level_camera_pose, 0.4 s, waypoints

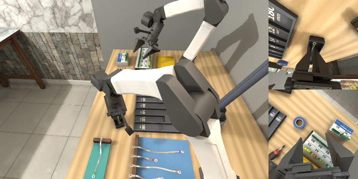R 14 443 732, -45 86 -24, -67 -15 73, 75. L -86 549 370, -10 95 31, -94 1 -33, 9. Camera 1367, -2 70 71, 100 3 0
R504611433455586476433485573075 L479637343490595531406501467009

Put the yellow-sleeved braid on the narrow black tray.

L478637343490594531406501467020
